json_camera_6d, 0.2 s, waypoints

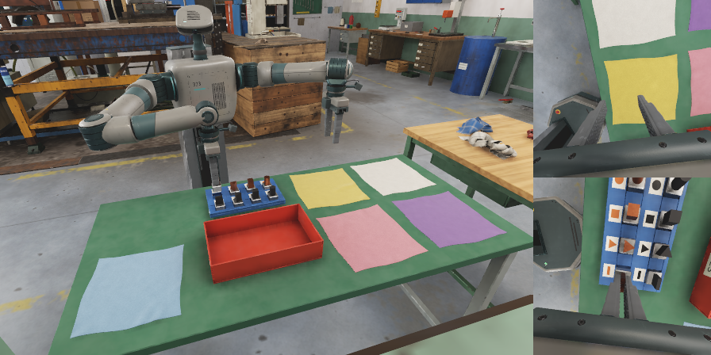R -191 12 1100, 2 86 51, 27 49 -83, 8. L 259 -163 1177, 2 86 51, 27 48 -83, 63. Base. Camera 653, -3 -86 -51
{"right": {"position": [-0.191, 0.012, 1.100], "rotation": [0.963, -0.155, 0.221, 0.269, 0.487, -0.831], "gripper": 0.008}, "left": {"position": [0.259, -0.163, 1.177], "rotation": [0.964, -0.154, 0.219, 0.267, 0.483, -0.834], "gripper": 0.063}, "base": [0.000, 0.000, 0.000]}

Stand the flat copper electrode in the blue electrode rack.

{"right": {"position": [-0.191, 0.024, 1.107], "rotation": [0.963, -0.157, 0.221, 0.270, 0.486, -0.831], "gripper": 0.000}, "left": {"position": [0.259, -0.163, 1.177], "rotation": [0.963, -0.155, 0.218, 0.267, 0.483, -0.834], "gripper": 0.063}, "base": [0.000, 0.000, 0.000]}
